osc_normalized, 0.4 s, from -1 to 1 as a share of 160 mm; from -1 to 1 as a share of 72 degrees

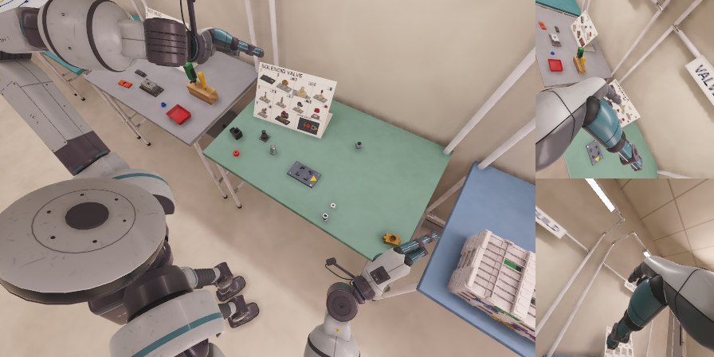R 679 -306 1254, 95 2 -31, 31 -9 94, 85, tips 21 -14 152, 21 129 153, 8 55 93. L 544 328 1547, 85 -25 -46, -5 -92 39, 85, tips 21 14 152, 21 -129 153, 9 -54 93. Base. Camera 298 -295 1996, 17 46 -87, 87 -49 -9

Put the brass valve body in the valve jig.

[-0.096, -0.240, -0.596, 0.411, 0.182, -0.102, -0.43, 0.000, 0.000, 0.000, 0.000, 0.000, 0.000, 0.000, 0.000, 0.000, 0.000, 0.000, 0.000, 0.000, 0.000, 0.000, -0.43, 0.000, 0.000, 0.000, 0.000, 0.000, 0.000, 0.000, 0.000, 0.000, 0.000, 0.000, 0.000]
